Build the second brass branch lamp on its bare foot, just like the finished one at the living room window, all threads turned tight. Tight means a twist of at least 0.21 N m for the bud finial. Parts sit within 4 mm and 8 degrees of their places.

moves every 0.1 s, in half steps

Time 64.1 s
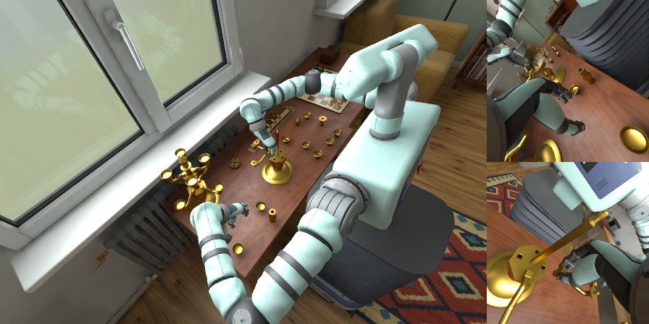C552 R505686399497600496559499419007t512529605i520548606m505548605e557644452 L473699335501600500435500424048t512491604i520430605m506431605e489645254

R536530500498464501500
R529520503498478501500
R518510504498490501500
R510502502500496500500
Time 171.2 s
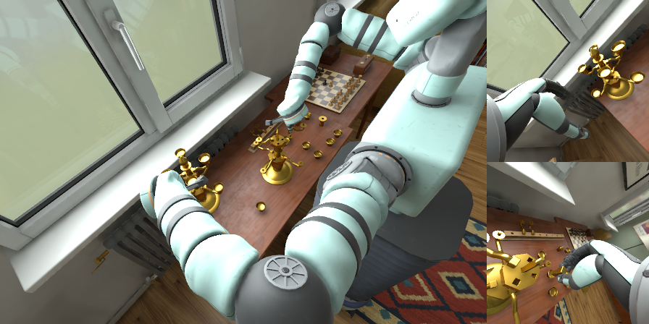C552 R525664410507600502508498600007t511528604i519547605m505547606e559581434 L436636320501600500576500435070t512502605i520420605m505420605e505568253

R470508477498464501500
R483506489499480503500
R495502496
hold
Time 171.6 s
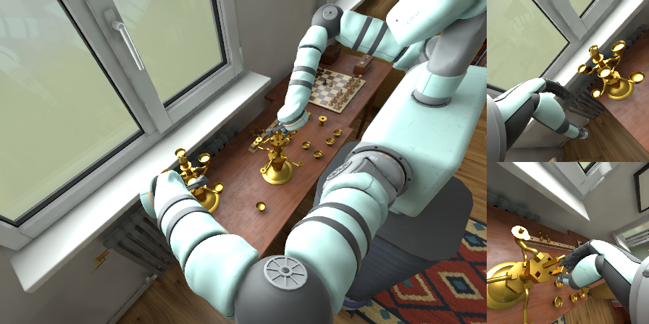C552 R520666406507600503490498599007t511528604i519547605m505547605e557580431 L436636320501600500576500435070t512502605i520420605m505420605e505568253

R504498500500500500500
R504500500
hold
Rt503519493m500488494
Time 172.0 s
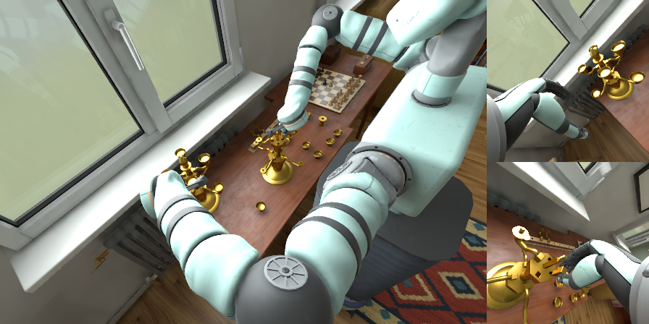C552 R520666406507600503489498599007t511528604i519547605m505547605e557580431 L436636320501600500576500435070t512502605i520420605m505420605e505568253

hold
hold
hold
R503502501498510501500
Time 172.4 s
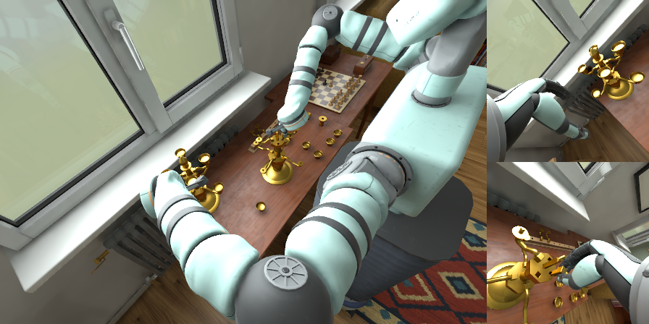C552 R520666406507600503490498600007t512528604i519547605m506547606e557580431 L436636320501600500576500435070t512502605i520420605m505420605e505568253

R502504504496520502500
R502508504496518502500
R504512503496512502500
R503516501498506501500
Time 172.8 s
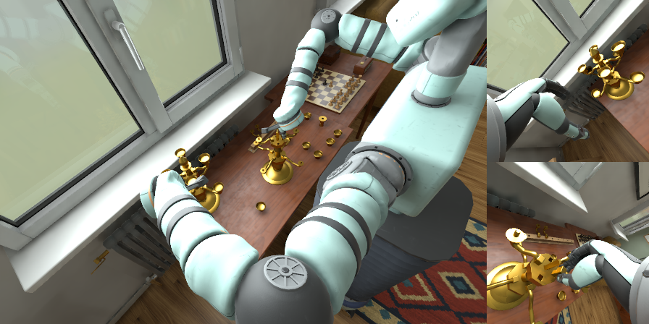C552 R519668407506600499502501600007t512528604i519547605m506547605e556583432 L436636320501600500576500435070t512502605i520420605m505420605e505568253

R504518500
R504516500
R504514500
hold
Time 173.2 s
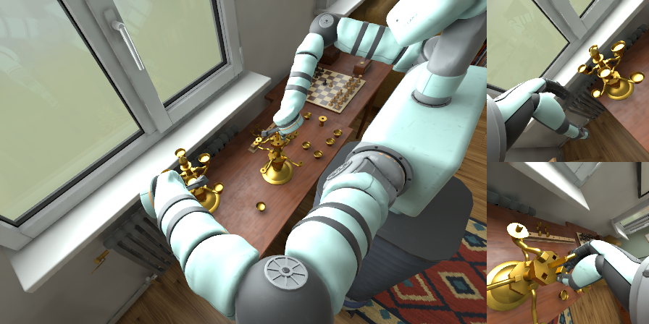C552 R520672407506600499502500600007t512528604i519547605m506547605e556586432 L436636320501600500576500435070t512502605i520420605m505420605e505568253

R504502498
Rt504520493m498489495
R504500500
hold
